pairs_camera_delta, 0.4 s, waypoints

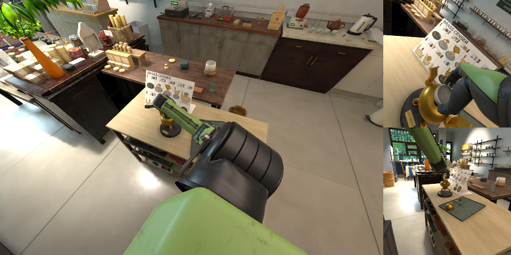R -164 -100 858, 1 58 81, 1 -81 58, 50, tips 15 13 124, 24 78 125, 7 79 125, -10 43 56. Base. Head -58 54. Camera 819, 0 -59 -81

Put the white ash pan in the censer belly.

position x=-1 y=+5 z=+7 rotation rx=+0.5 ry=-0.8 rz=-1.9 grip=-14 thumb thumb_x=+1 thumb_y=+15 thumb_z=-2 index index_x=-1 index_y=-7 index_z=-1 middle middle_x=+0 middle_y=-9 middle_z=-2 ring ring_x=+0 ring_y=+0 ring_z=+0 | base forward=+0 left=+0 turn_left=+0.0 | head pan=+0.2 tilt=+0.0
